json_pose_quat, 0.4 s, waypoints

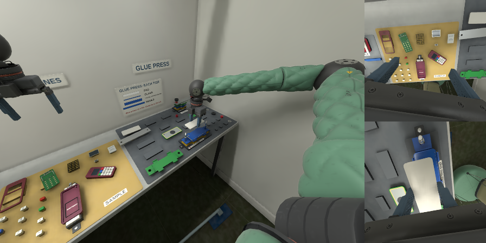R 654 -326 122, 0 0 -100, -95 -30 0, 50. L 676 299 323, 0 0 -100, 0 -100 0, 110. Base. Camera 142 -34 551, 75 -31 -58, -38 -92 0
{"right": {"position": [0.654, -0.326, 0.122], "rotation": [0.002, -0.806, 0.592, -0.001], "gripper": 0.050}, "left": {"position": [0.676, 0.299, 0.323], "rotation": [0.000, -1.000, 0.000, 0.001], "gripper": 0.110}, "base": [0.000, 0.000, 0.000]}

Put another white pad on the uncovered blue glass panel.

{"right": {"position": [0.643, -0.337, 0.120], "rotation": [-0.002, -0.806, 0.592, 0.001], "gripper": 0.049}, "left": {"position": [0.677, 0.299, 0.322]}}
